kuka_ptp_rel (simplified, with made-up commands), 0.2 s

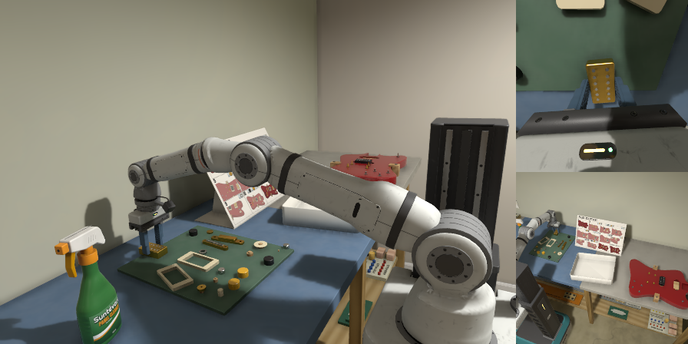R joints 89 66 40 0 71 -2, 79 -758 35, 0 -5 -100, 100 6 0, 42. Torso joints 513. Base. Camera 693 25 501, -81 -53 -26, -53 84 -5

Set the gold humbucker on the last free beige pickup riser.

PTP_REL {A1 0.04, A2 -1.37, A3 -0.09, A4 0.01, A5 1.42, A6 -0.04}
GRIP(33.8)
